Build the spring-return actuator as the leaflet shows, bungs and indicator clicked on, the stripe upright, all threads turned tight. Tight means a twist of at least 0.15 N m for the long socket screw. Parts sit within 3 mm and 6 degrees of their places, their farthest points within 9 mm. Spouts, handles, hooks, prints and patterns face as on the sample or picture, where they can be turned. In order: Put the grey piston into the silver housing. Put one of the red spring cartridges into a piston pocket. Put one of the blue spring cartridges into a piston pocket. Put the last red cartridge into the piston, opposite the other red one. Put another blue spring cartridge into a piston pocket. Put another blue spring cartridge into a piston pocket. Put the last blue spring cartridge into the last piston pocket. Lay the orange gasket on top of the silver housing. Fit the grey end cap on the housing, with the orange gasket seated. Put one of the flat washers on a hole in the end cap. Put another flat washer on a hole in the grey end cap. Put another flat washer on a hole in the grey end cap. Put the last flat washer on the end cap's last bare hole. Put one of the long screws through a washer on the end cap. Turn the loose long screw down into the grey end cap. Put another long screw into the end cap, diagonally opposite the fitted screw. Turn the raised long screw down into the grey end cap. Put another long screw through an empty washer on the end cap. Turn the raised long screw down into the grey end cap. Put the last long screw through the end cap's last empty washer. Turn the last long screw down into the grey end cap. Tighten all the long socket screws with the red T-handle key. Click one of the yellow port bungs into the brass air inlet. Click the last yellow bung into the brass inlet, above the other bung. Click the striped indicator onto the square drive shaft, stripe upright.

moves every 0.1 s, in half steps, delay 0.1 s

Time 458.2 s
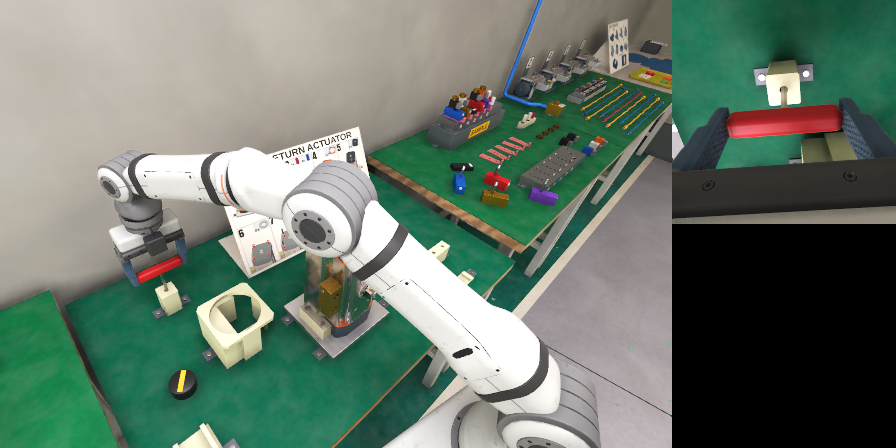C541 R419652382499600500574501567089e502573342

hold
R500500500500500500511
hold
hold
hold
hold
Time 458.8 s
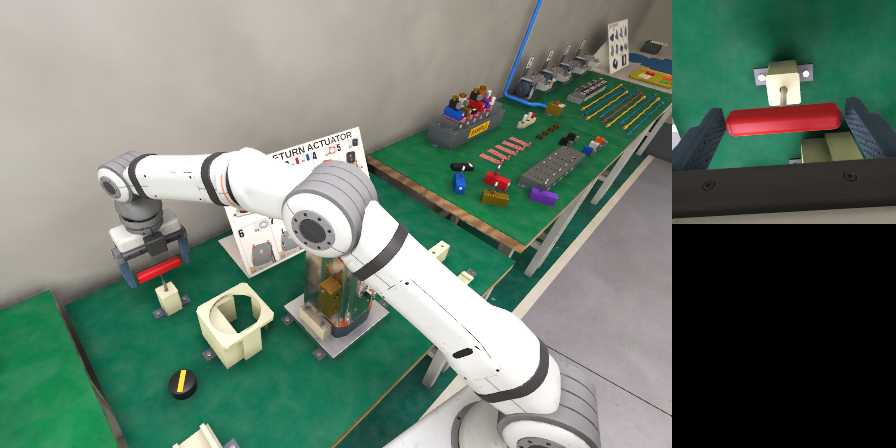C541 R419652382499600500574501567100e502573342

hold
R500492500
R500476500
R510460503500500500460
R529450511500500500460
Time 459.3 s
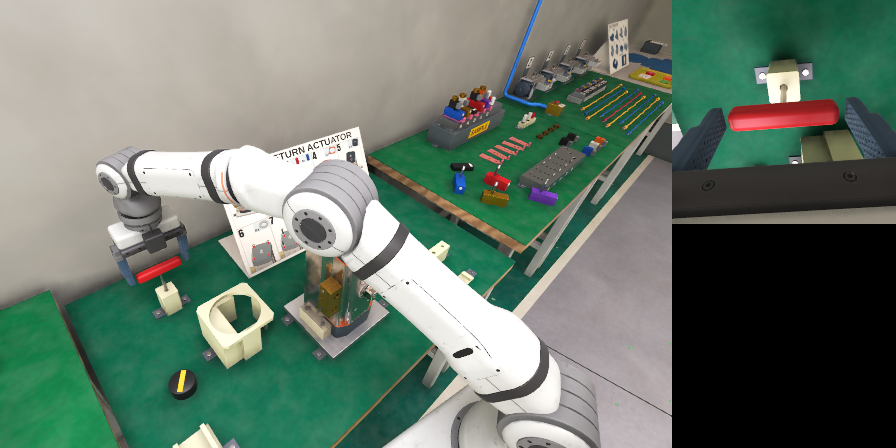C541 R419649382499600500574501567100e502573342

R556450524500500500460
R582458537500500500460
R600470545500500500460
R607478548500500498460
R607482548500500498466
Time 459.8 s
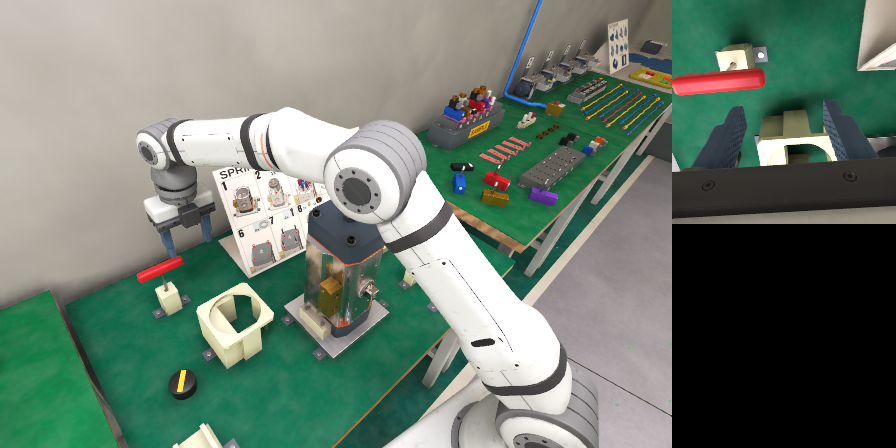C541 R437639390498600501574501567059e514559343

R607486548
R607486548
R605488548
R605488550
R607488548
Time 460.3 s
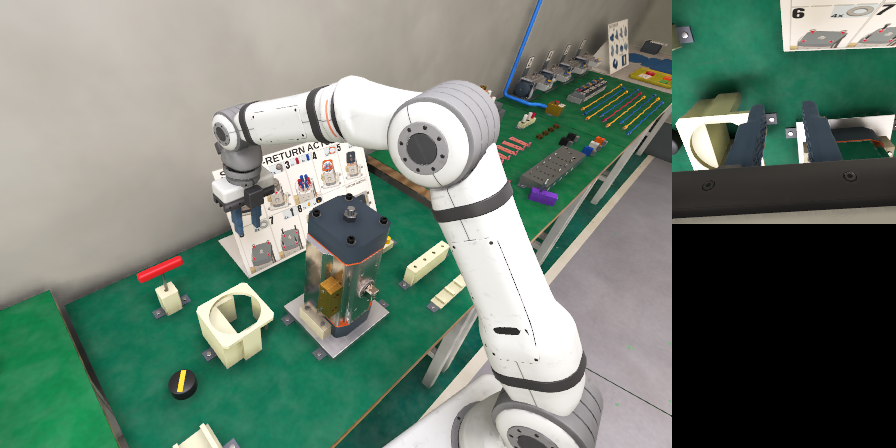C541 R465635402499600501574500567030e531547344

R607486548
R607486548
R607490550
R607492548
R607494548
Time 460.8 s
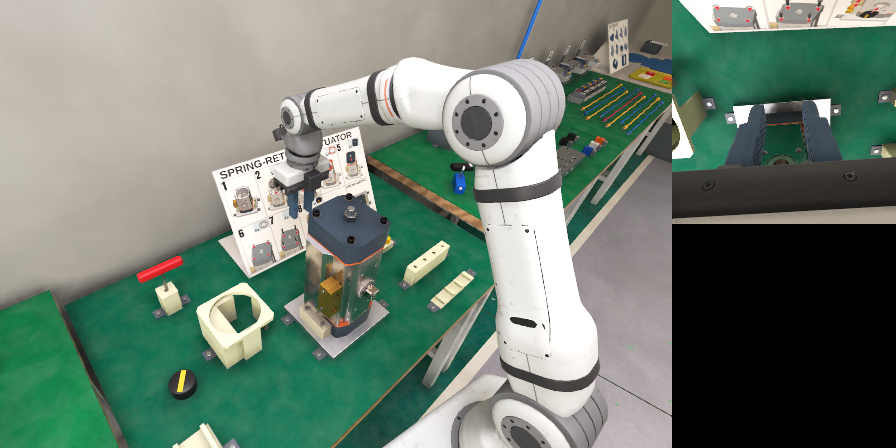C541 R492633415499600501574500567030e545540346

R607498548
R607504550
R605510548
R605520548
R603528548
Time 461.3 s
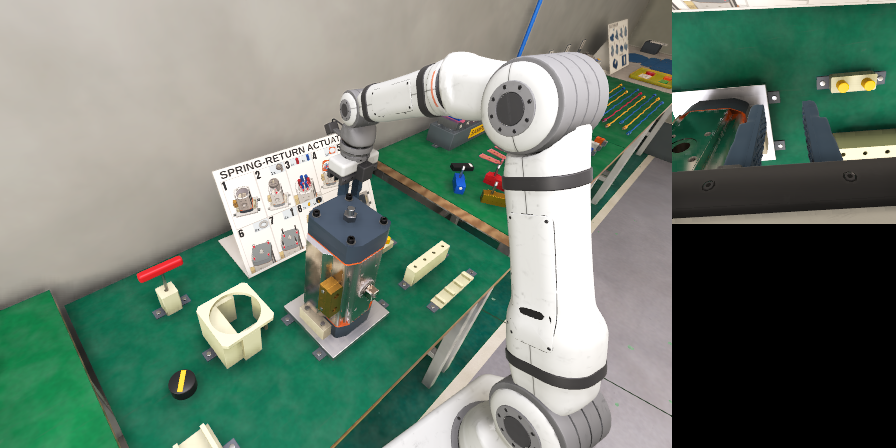C541 R520633427499600501574500567030e556538349

R600540545
R594552543
R582568537
R569584532
R550592524
